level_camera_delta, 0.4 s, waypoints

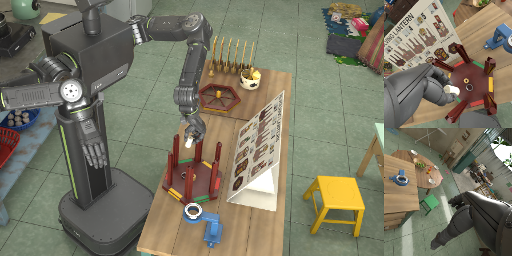R -239 903 869, 0 100 1, 53 0 -85, 81, tips 13 -10 103, 18 89 104, 3 90 105, -11 90 102, -24 88 86. L 51 1045 1087, -37 93 -1, -92 -37 -7, 17, tips 13 -25 104, 17 -53 105, 4 -54 105, -10 -49 102, -24 -51 91. Base. Camera 2102, 4 67 74, 100 -6 0

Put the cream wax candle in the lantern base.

R501500501t500500500 L494529489499498500485t500495498i500504499m500503498r500500500l500499500 B500500500
